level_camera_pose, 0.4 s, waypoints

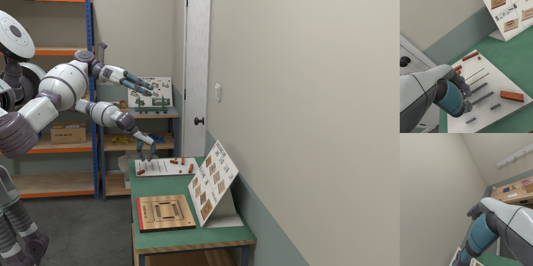R -209 294 1531, 84 43 32, 37 -2 -93, 119, tips 21 -14 152, 30 130 154, 6 130 155. L -287 846 2176, 0 100 0, -98 0 -19, 13, tips 22 -41 154, 33 -74 154, 9 -75 154. Base. Camera 1729, 1 30 95, 100 -3 0
R448573633584543532537498407119t500500500i500500500m500500500 L428711794500600500402500481013t500500500i500500500m500500500 B500500500

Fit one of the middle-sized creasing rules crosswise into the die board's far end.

L428713794500600500402500481013i501500500m500502500
